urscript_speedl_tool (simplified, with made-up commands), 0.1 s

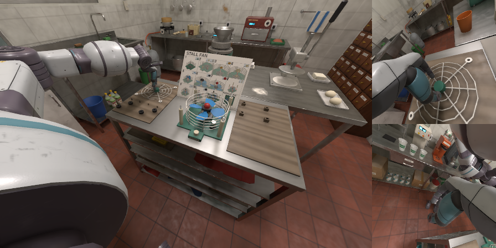R 638 211 -64, 0 100 0, -76 0 -64, 36, tips 21 30 153, 30 86 155, 6 86 155. L -227 436 849, -1 100 0, 6 0 -100, 30, tips 22 -23 153, 22 -93 154, 9 -54 93. Base. Head 45 45. Camera 496, 0 70 71, 100 0 0

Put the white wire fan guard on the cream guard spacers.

right: speedl(in_tool([0.000, 0.000, 0.000, 0.00, 0.00, 0.00]), a=5)
right: rq_move(179)
right: set_thumb([0.000, 0.000, 0.000])
right: set_index([0.000, 0.000, 0.000])
right: set_middle([0.000, 0.000, 0.000])
left: speedl(in_tool([0.002, -0.002, 0.051, 0.00, 0.00, 0.00]), a=5)
left: rq_move(190)
left: set_thumb([0.000, 0.000, 0.000])
left: set_index([0.000, 0.000, 0.000])
left: set_middle([0.000, 0.000, 0.000])
set_base([0.000, 0.000, 0.00])
set_head([0.00, 0.00])
